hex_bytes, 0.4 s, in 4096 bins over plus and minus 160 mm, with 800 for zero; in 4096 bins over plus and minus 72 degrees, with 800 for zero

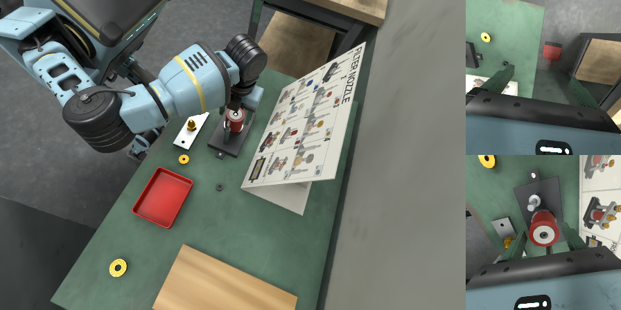R 63 558 398, 0 100 0, 92 0 -38, 70. L 145 454 743, 0 100 0, 43 0 90, 110. Base. Camera 650, 9 90 43, 99 -10 0

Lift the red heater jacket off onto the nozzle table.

80280481C8008008008E8800800800800800800000800800800
